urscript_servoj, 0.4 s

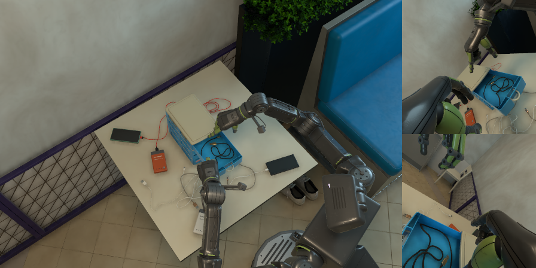R joints 83 23 -44 80 74 -80 -12, 591 -60 311, 23 11 -97, 52 83 22, 70, tips 15 -12 123, 15 104 124, 6 43 76, -10 40 66, -21 39 59. L joints 112 52 -81 104 98 -61 15, 501 127 348, 19 -18 -97, -70 66 -26, 44, tips 15 -17 124, 23 -76 125, 6 -76 125, -10 -41 66, -21 -39 60. Torso joints 307. Base. Camera 83 658 1812, 33 -38 -86, -78 -63 -2
servoj([1.4514, 0.4064, -0.7693, 1.3982, 1.2992, -1.4035, -0.2047]) # right
rq_move(68) # right
set_thumb([0.015, -0.012, 0.123]) # right
set_index([0.015, 0.104, 0.124]) # right
set_middle([0.006, 0.043, 0.076]) # right
set_ring([-0.010, 0.040, 0.066]) # right
set_little([-0.021, 0.039, 0.059]) # right
servoj([1.9490, 0.9053, -1.4069, 1.8126, 1.7078, -1.0655, 0.2549]) # left
rq_move(138) # left
set_thumb([0.015, -0.017, 0.124]) # left
set_index([0.023, -0.076, 0.125]) # left
set_middle([0.006, -0.076, 0.125]) # left
set_ring([-0.010, -0.041, 0.066]) # left
set_little([-0.021, -0.039, 0.060]) # left
set_torso([0.307])
set_base([0.000, 0.000, 0.0000])

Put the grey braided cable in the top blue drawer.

servoj([1.3140, 0.5400, -0.7344, 1.5660, 1.3528, -1.3267, -0.2591]) # right
rq_move(133) # right
set_thumb([0.015, 0.007, 0.120]) # right
set_index([0.015, 0.087, 0.120]) # right
set_middle([0.006, 0.043, 0.074]) # right
servoj([1.9474, 0.9066, -1.4076, 1.8142, 1.7067, -1.0637, 0.2549]) # left
rq_move(139) # left
set_index([0.024, -0.076, 0.125]) # left
set_middle([0.006, -0.077, 0.125]) # left
set_little([-0.021, -0.039, 0.059]) # left
